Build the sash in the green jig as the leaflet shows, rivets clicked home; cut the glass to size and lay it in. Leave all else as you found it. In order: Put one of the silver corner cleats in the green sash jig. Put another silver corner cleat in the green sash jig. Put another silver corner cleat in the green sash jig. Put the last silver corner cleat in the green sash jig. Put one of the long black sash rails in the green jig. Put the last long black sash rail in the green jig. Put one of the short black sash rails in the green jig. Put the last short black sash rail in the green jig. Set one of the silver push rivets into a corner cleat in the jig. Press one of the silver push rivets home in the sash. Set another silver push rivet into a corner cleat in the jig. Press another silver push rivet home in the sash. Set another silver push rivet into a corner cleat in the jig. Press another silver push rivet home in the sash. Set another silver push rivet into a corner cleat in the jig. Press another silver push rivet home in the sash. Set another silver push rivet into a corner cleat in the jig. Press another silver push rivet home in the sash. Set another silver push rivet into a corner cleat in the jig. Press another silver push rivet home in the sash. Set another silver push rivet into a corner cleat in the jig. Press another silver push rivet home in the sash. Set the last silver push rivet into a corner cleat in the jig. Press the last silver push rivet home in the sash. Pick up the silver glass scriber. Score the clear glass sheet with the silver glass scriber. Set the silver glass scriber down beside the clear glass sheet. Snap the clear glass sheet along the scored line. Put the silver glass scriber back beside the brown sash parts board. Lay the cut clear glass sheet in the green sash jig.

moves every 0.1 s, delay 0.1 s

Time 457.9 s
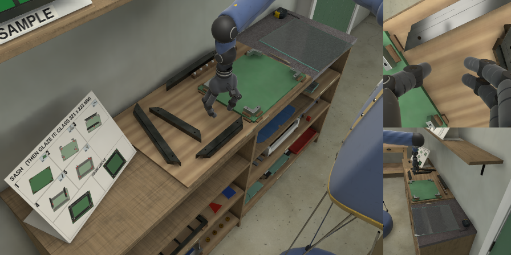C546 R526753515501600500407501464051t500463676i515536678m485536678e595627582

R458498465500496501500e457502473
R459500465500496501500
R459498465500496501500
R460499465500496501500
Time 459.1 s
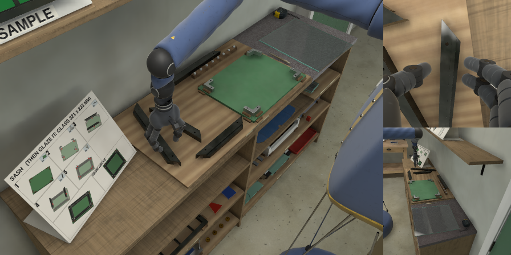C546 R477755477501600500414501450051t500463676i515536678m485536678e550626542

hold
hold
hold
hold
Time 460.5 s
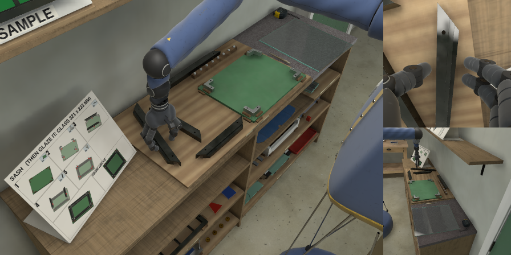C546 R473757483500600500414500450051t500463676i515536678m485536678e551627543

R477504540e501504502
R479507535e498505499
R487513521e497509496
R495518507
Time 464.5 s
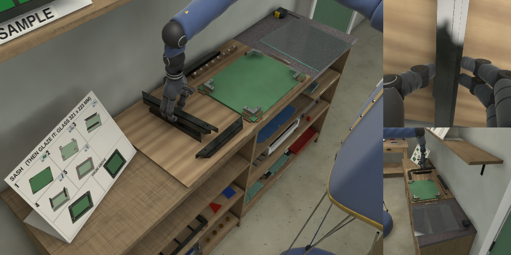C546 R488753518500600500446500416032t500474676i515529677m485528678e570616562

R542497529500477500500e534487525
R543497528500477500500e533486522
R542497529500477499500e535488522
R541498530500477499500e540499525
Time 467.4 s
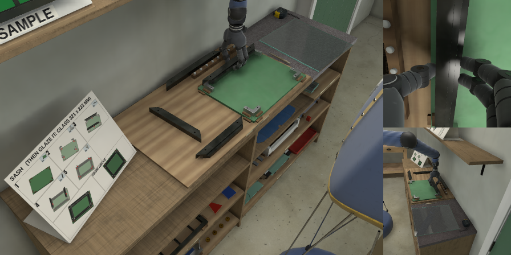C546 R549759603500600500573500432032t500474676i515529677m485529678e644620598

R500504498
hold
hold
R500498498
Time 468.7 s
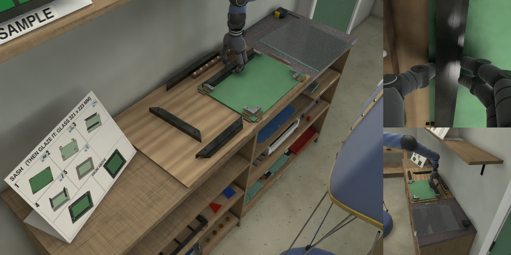C546 R549764603500600500573500432032t500474676i515529677m485528677e643625598

hold
Rt500512497i500491498m500490498
Rt500499500i500499500m500499500
Rt500498500i500501500m500501500
Rt500497500i500503500m500503500
Rt500497500i500504500m500504500
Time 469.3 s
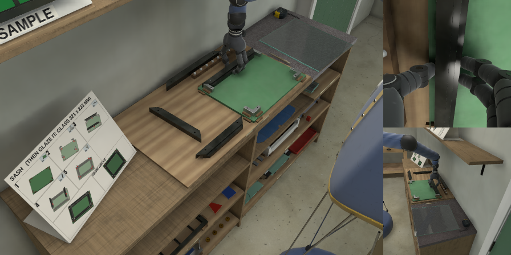C546 R549764603500600500573500432036t500471676i515530677m485529677e643625598

Rt500490500i500509500m500509500
Rt500482500i500520501m500520501
Rt500485500i500522501m500522501
Ri500521501m500521501
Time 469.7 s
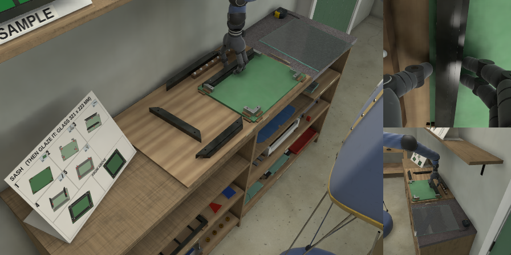C546 R549764603500600500573500432059t500458676i515540677m485539677e643625598

Ri500515500m500515500
Ri500510500
Ri500506500
R501495498i500502501m500502501
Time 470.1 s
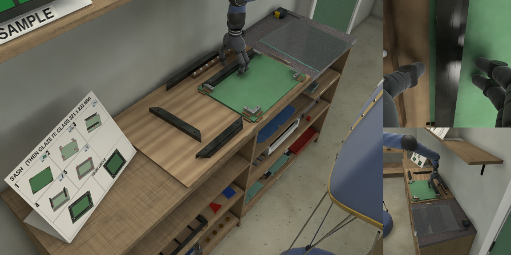C546 R549764603500600499573499432079t500453676i515555677m485555677e643625598

R501483499i500500501m500500501
R498474509499502502500i500493501m500492501
R494474523497506504500i500490500m500490500
R490482537495510506500i500491500m500491500
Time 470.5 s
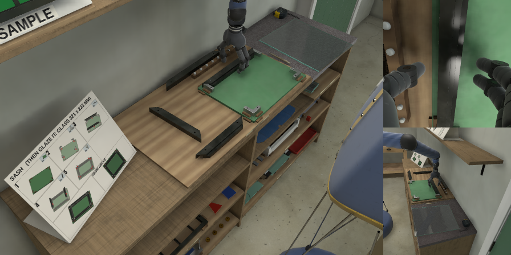C546 R548758605499600499572500431079t500453676i515555678m485555678e645623598

R486490545494512508500e504507501
R486497545494512508500e498510500
R488499540495511507500e496512500
R492503528496508505500
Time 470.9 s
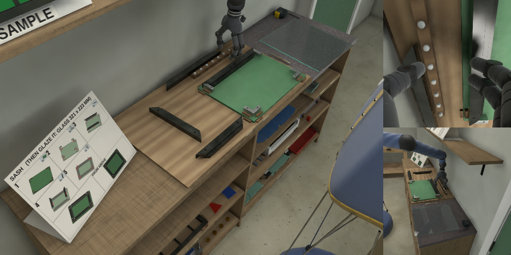C546 R542754626487599490558500419071t500453676i515546678m485546678e647625598

R496507514498505503500
R499508504
hold
R500499498
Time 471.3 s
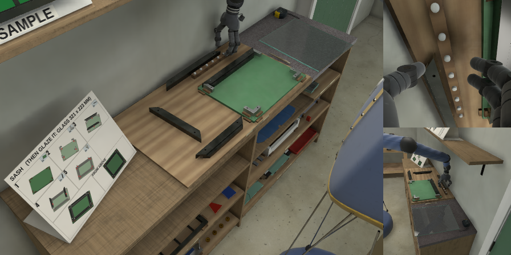C546 R540757632483598488553499415071t500453676i515546678m485546678e646628598

hold
hold
R500507499
R500516498
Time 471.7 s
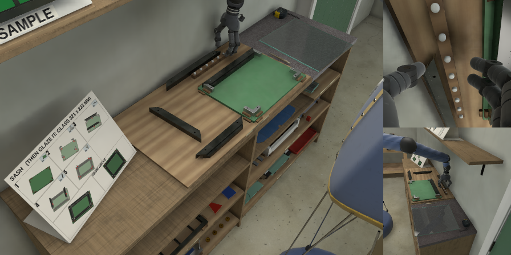C546 R540758632483598488553499415071t500453676i515546678m485546678e646629598

R500519497
R499516497
R495509493
R491501487
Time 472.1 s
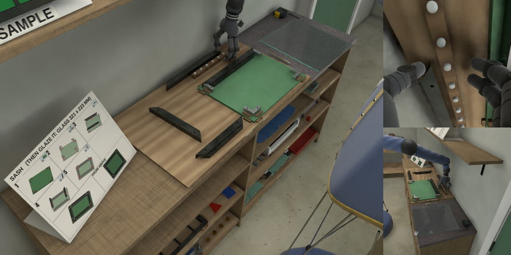C546 R540766631483598488553499415070t500453676i515546678m485546678e643633598

R488499484
R488499485
R488499485
R488499485e488502498
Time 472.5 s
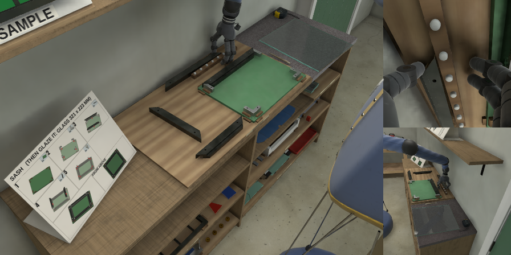C546 R535766627483598488553499415071t500452676i515545678m485546678e641633597

R488499485t500502500e488501497
R488499484t500503501
R489499484
R489499484t500504500
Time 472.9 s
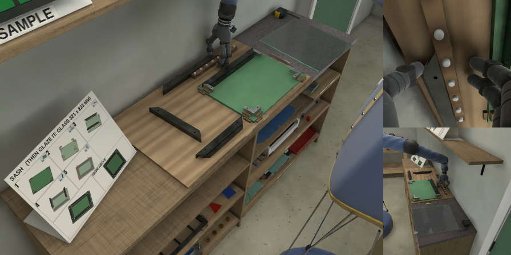C546 R529766620483598489553499415072t500451677i515545678m485546678e637633597

R489499484t500505500
R489499484
R489499484t500506499
R488499483t500507499
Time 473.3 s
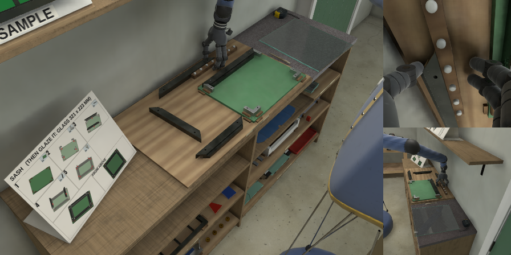C546 R525766616483598489553500415073t500450677i515545678m485546678e634633596

R488499483i500501501
R489499483t500507499
R489499483t500507499
R488499483t500508499
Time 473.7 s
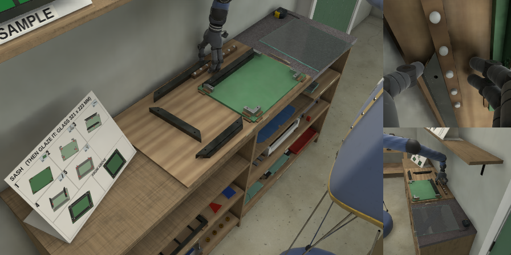C546 R519766610483598489553500415072t500451677i515545678m485546678e630634595

R488499483e487503496
R488499483i500501500e487502496
R488500483t500509499e488503495
R489500483
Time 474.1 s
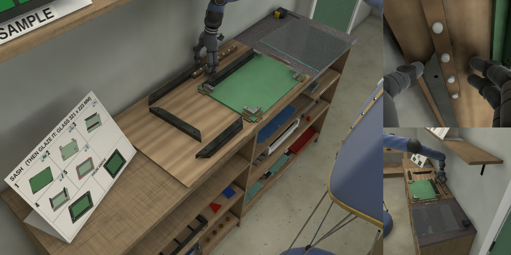C546 R514766604483598489553500415072t500452676i515546679m485546678e626634594

R489500482
R489500482
R489500483
R489500483t500509500
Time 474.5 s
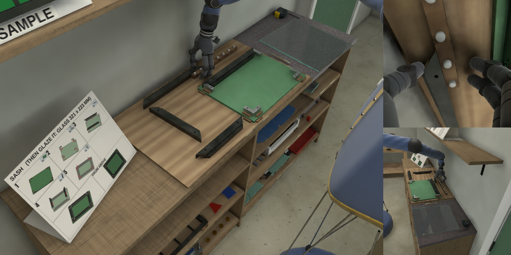C546 R508766598483598489553500415071t500452676i515546678m485546678e621635592

R489500482
R489500482
R489500483i500500499
R489499482t500509499
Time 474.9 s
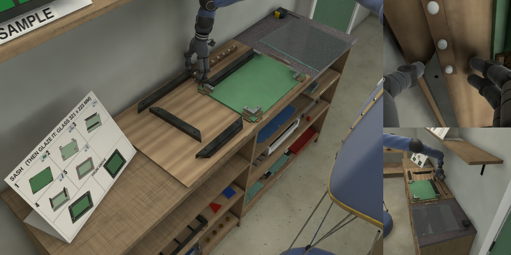C546 R503766593483598489552500415071t500453677i515546678m485546678e616635591

R489499482
R490496484
R496486490i500500501e494495498
R501475496e501487500
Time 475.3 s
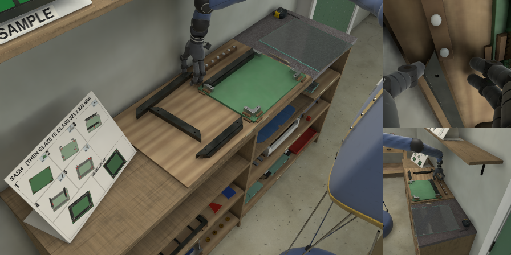C546 R498765587483598489553500415069t500454677i515546677m485546678e613634590

R503475499
R503483500t500502500
R501492500t500495501
Rt500493501
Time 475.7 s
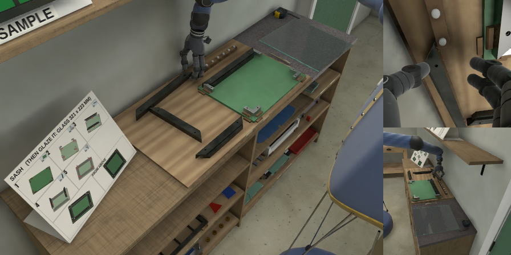C546 R499757587483598489553500415063t500460676i515546678m485546678e615630590

Rt500494500
hold
hold
hold
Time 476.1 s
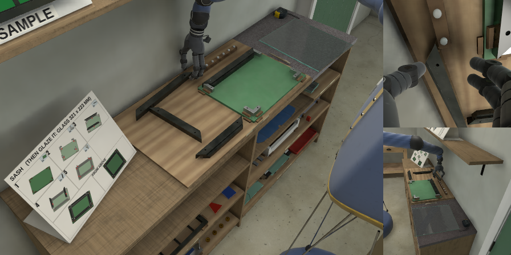C546 R499757587483598489553499415070t500453677i515546678m485546678e614630590

R501497499
hold
hold
R501498499
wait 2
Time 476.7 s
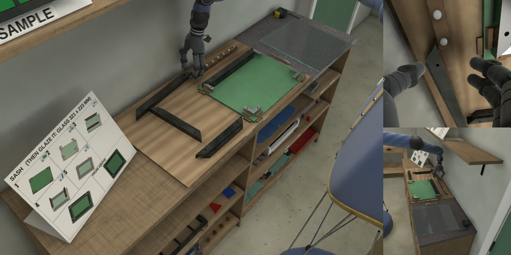C546 R499756588483598489553499415070t500453677i515546678m485546678e615630591

R499501498501507497500
R498503498501515494500
R498504498502518492500
R498504498502519492500
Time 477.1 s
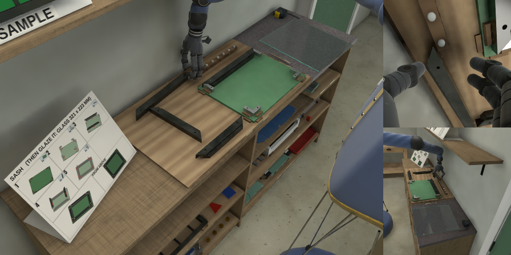C546 R499758588487599492540497408070t500453677i515546678m485546678e612631589

R498505498503520492500
R499506498504520492500
R499509498503516494500
R499512498503511496500e479510490
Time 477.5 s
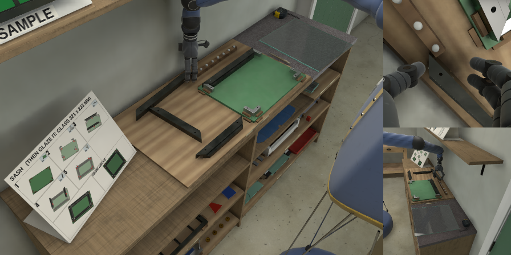C546 R498762588498600498509498400070t500453677i515546678m485546678e601635584

R498511496502506498500e484509492
R496507493e489507494
R494504490
R493501487
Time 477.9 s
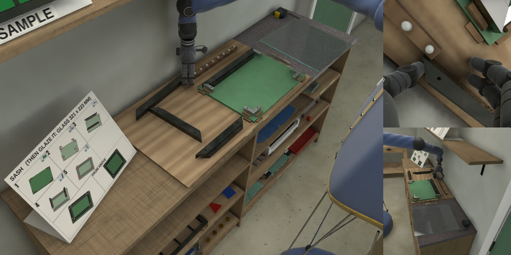C546 R496766586500600500503500400071t500452677i515546678m485546678e596637582

R493499486
R495498485t500502500
R500498485t500503500
R505498485t500504500
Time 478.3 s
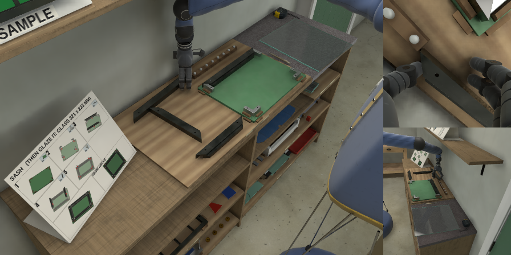C546 R494766580500600500503500400072t500451677i515546678m485546678e594637581

R507498486
R507498485
R506497486
R506494488
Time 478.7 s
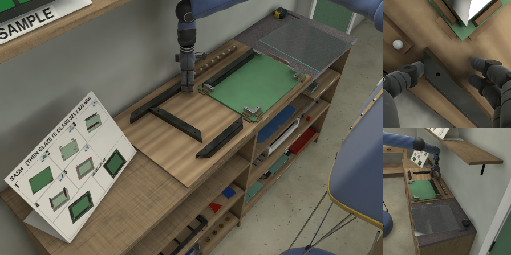C546 R497766575500600500503500400070t500453677i515546678m485546678e596637582

R504484495
R502476500
R501478502
R501485501t500499500
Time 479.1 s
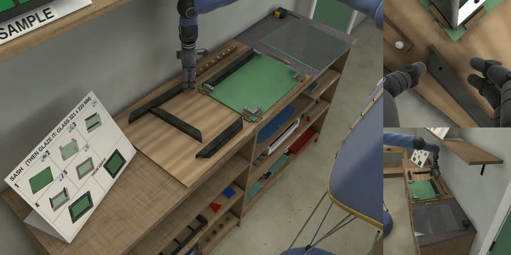C546 R498758574499600500504500400069t500454677i515546678m485546678e599633583

R500492500
hold
Rt500499500
hold
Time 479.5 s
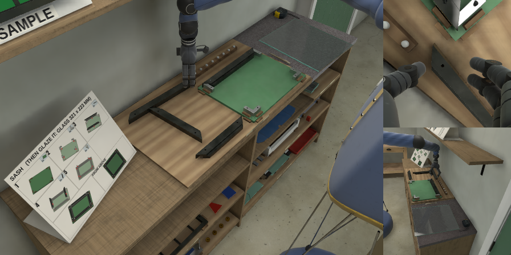C546 R498757574500600500503500400070t500453677i515546678m485546678e599632584

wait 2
R497497498500491500500t500505500i500495500m500492500e491495496
R492495496500481500500m500490500
R487494494500472500500t500505500i500495500m500495500
R485495493501467500500t500505500i500494500m500495500
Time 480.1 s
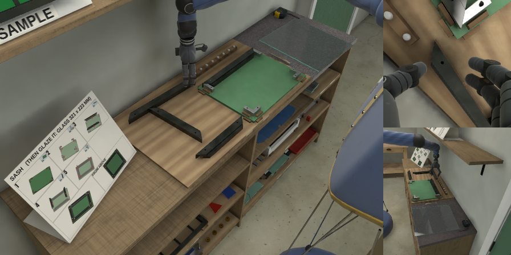C546 R496756574500600499518499402062t500457677i515542678m485540678e597630582

R485492494501467500500t500505500i500494500
R488495495500472500500t500504499i500497499m500496499
R492501496500481500500t500510498i500492498m500491498
R496505497501490500500t500501500i500499500m500499500
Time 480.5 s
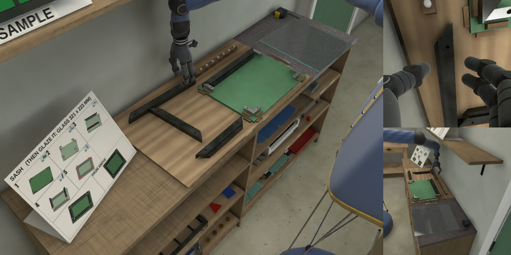C546 R489754572500600499564499423050t500463676i515536678m485535678e589626578

R499503498501496500500m500502501
R500500499m500504501
R500498499500500501500
hold
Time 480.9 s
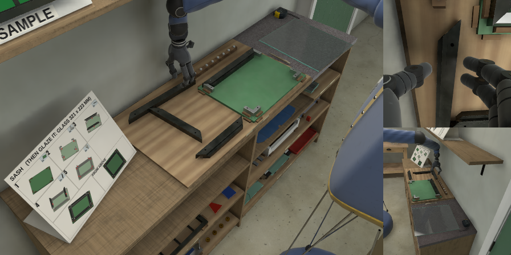C546 R488756571501600500568500427049t500464676i515535678m485534678e588626577

R501499499500500500500
R499499497
R492499490
R483500482
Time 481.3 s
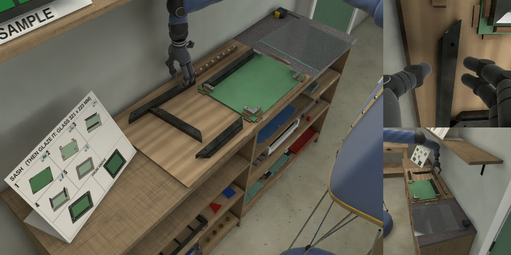C546 R488756571500600500568500427049t500463676i515535678m485535678e588626577

R473502472
R466502466
R466503466
R471506470
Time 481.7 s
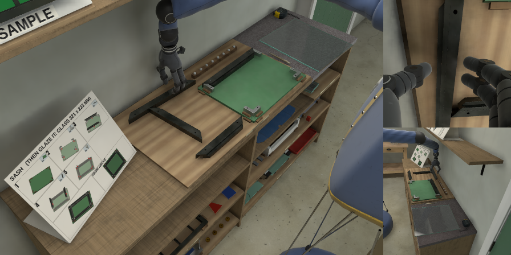C546 R475758559500600500568499427049t500463676i515535678m485535678e573630566

R483513481
R494518492
R500516498
R501511499
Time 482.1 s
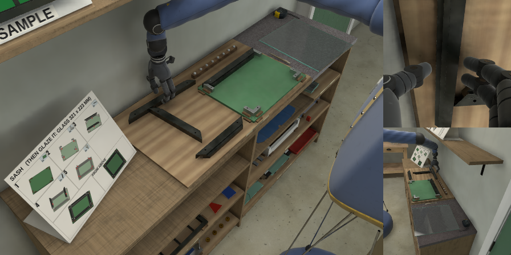C546 R468763553501600500568499427049t500463676i515535678m485535678e568634561

R501505498
hold
hold
hold
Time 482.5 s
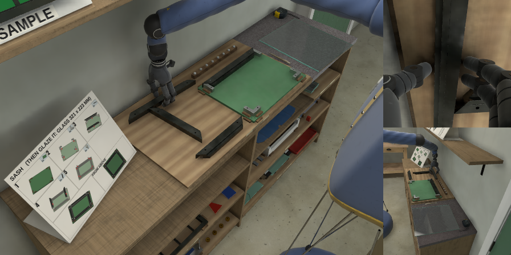C546 R468767552500600500568500427049t500463676i515535678m485535678e567636561

hold
R500499499
Rt500505500i500495500m500495500
hold
Rt500505500i500495500m500495500
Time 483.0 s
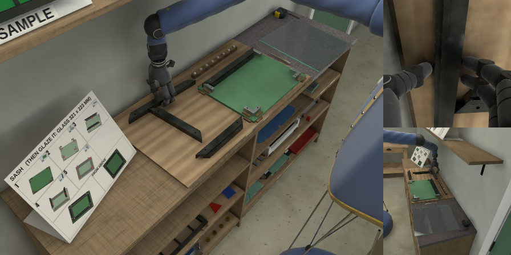C546 R468767553500600500568500427043t500467676i515532678m485532678e567636561

Rt500505500i500495500m500495500
Rt500505500i500495500m500495500
Rt500499500i500495500m500495500
Rt500504499i500497499m500497499
Rt500514496i500490497m500491497
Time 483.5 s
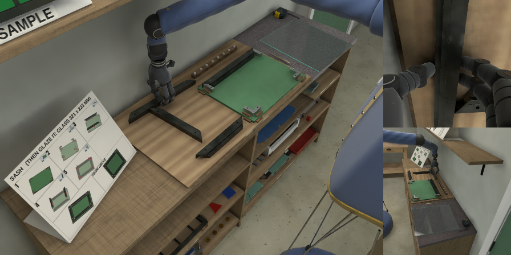C546 R468767552500600500568500427036t500469677i515528679m485527678e567636561

Rt500523492i500484495m500485495
Rt500525491i500482494m500482494
Ri500481494m500481494
Rt500524491
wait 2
R501491499
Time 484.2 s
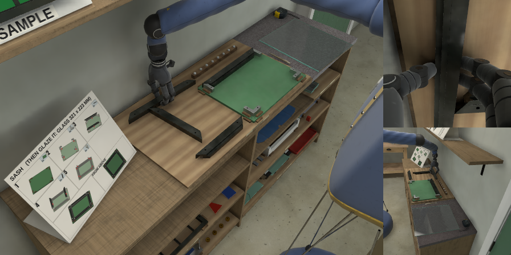C546 R468767553500600500568500427032t500472676i515527678m485527678e567637561

R501479499
R507470499
R520468500
R534474502
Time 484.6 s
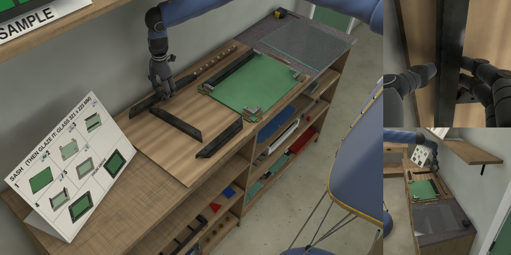C546 R472756553500600500568500427032t500472676i515527678m485527678e573630566

R546487502
R552497503500499499500
R553500503499498499500
R552499503e540496525
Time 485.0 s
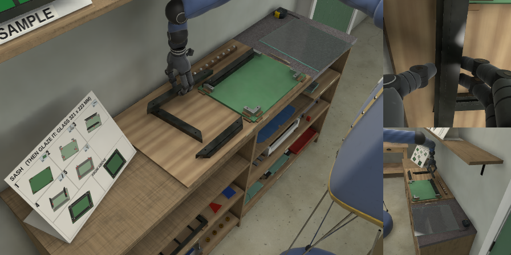C546 R491754554499600501569501428032t500472676i515527678m485527678e586627576

R553498503
R553498502500499499500
R553498503
R553498503499499499500
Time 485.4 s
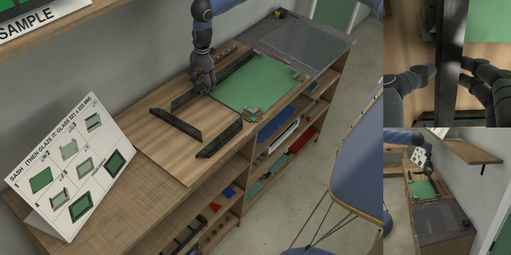C546 R514754555499600501570501429032t500472676i515527678m485527678e605625587

R553499503499499499500e543497516
R552499503500499499500
R552498503500499499500
R553499502
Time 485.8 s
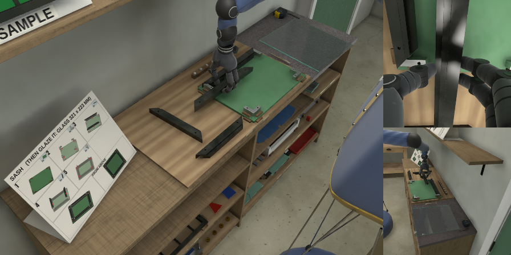C546 R537754557500600500571500430032t500472676i515527678m485527678e625624594

R552498503500499500500
R552499503
R552498503499499499500e549500505
R547498502499499499500e544499503
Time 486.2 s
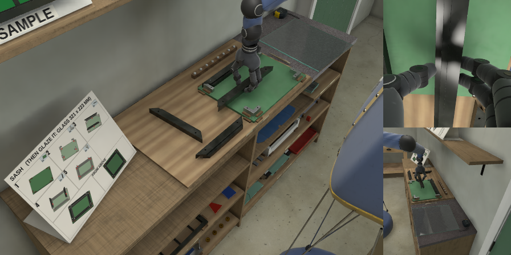C546 R563754559499600500573500431032t500472676i515527678m485527678e653624599

R540498502500499499500
R529497501
R519499500
R510498499
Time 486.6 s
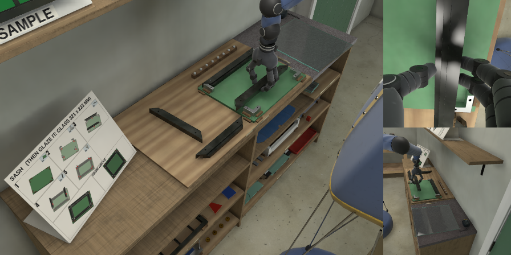C546 R576754560500600500573500432032t500472676i515527678m485527678e665625599

R504498499
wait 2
R500498499
hold
R500499499
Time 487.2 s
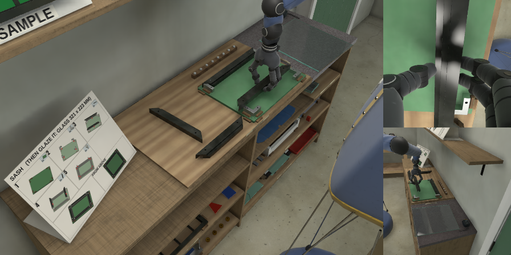C546 R578754560500600500573500432032t500472676i515527678m485527678e667625599

hold
R500498499
hold
hold
R512499500
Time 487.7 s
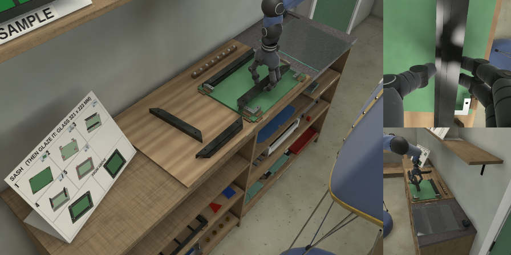C546 R578754560500600500573500432032t500472676i515527678m485527678e667625599

R524500501500499500500
R532501502
R534502503
R527503502
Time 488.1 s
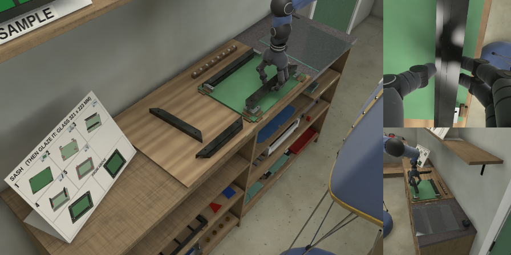C546 R589755561500600500574500432032t500472676i515527678m485527678e677626599

R516504500
R506505499
R501506499
R500505499
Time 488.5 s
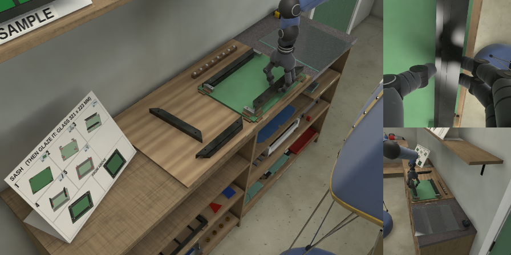C546 R594758562500600500574499433032t500472676i515527678m485527678e685629598

R501504498
hold
hold
hold
